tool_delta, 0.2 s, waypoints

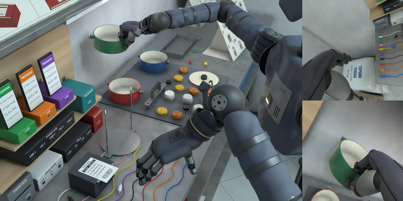R -102 657 1377, -30 92 24, -74 -39 56, 0, tips 15 36 124, 22 50 126, 4 51 124, -13 55 121, -27 67 109. L 48 598 598, 0 100 0, 100 0 9, 96, tips 15 12 123, 21 -106 124, 4 -106 125, -13 -107 122, -28 -104 102. Base. Camera 973, 1 56 83, 100 -2 0

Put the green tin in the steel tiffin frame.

R532481479499508484500t502519493i499490496m500498499r500498499l500500500 L500500500
